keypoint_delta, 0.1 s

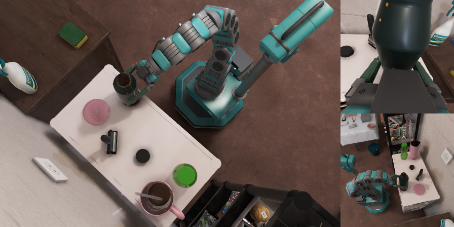R -167 969 284, -75 44 -49, -57 -6 82, 75. Camera 1974, 0 98 21, 100 0 0

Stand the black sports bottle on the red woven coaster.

R498511506502500500508511492
